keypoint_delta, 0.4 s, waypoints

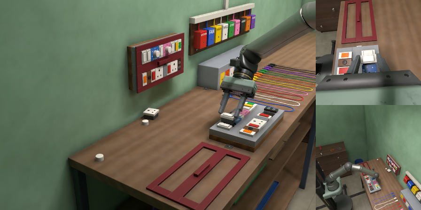R 234 461 1022, -40 74 -54, -81 0 59, 44. Base. Camera 546, 0 39 92, 100 1 0

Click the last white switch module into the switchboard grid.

R500500500492500506508500494 B500501500
